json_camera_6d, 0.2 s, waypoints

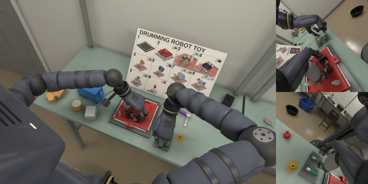R 112 198 779, -5 59 80, -35 74 -57, 26, tips 15 26 124, 24 67 125, 6 67 126, -10 40 66, -22 39 59. L -16 105 861, -5 58 81, -92 -34 19, 51, tips 15 -12 125, 23 -78 125, 6 -78 125, -10 -43 56, -22 -41 51. Base. Camera 1591, 5 -60 -80
{"right": {"position": [0.112, 0.198, 0.779], "rotation": [0.937, 0.306, -0.169, -0.346, 0.743, -0.573], "gripper": 0.026, "thumb": [0.015, 0.026, 0.124], "index": [0.024, 0.067, 0.125], "middle": [0.006, 0.067, 0.126], "ring": [-0.010, 0.040, 0.066], "little": [-0.022, 0.039, 0.059]}, "left": {"position": [-0.016, 0.105, 0.861], "rotation": [-0.392, 0.735, -0.553, -0.919, -0.344, 0.194], "gripper": 0.051, "thumb": [0.015, -0.012, 0.125], "index": [0.023, -0.078, 0.125], "middle": [0.006, -0.078, 0.125], "ring": [-0.010, -0.043, 0.056], "little": [-0.022, -0.041, 0.051]}, "base": [0.000, 0.000, 0.000]}

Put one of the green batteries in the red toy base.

{"right": {"position": [0.112, 0.198, 0.779], "rotation": [0.937, 0.306, -0.169, -0.346, 0.743, -0.573], "gripper": 0.026, "thumb": [0.015, 0.026, 0.124], "index": [0.024, 0.068, 0.125], "middle": [0.006, 0.067, 0.126], "ring": [-0.010, 0.040, 0.066], "little": [-0.021, 0.039, 0.059]}, "left": {"position": [-0.016, 0.107, 0.863], "rotation": [-0.391, 0.735, -0.554, -0.919, -0.345, 0.191], "gripper": 0.036, "thumb": [0.022, -0.072, 0.097], "index": [0.021, -0.045, 0.115], "middle": [0.005, -0.046, 0.113], "ring": [-0.011, -0.043, 0.056], "little": [-0.021, -0.041, 0.052]}, "base": [0.000, 0.000, 0.000]}
